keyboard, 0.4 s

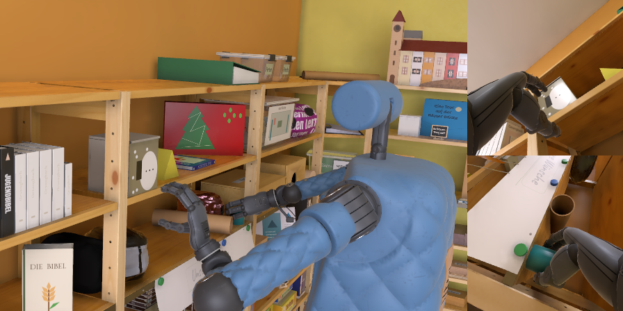R 45 562 2045, -59 45 67, -75 0 -67, 50, tips 17 14 124, 27 82 125, 6 80 125, -15 77 121. L -138 367 1386, -89 -20 41, -18 98 9, 78, tips 17 1 124, 28 -94 125, 6 -94 124, -17 -93 121. Camera 594, 1 17 99, 100 -6 0

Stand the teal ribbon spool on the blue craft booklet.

R> a1 r8 x16 thumb 0 5 0 index -1 -5 0 middle 0 -4 0 ring 0 -2 0 L> x1
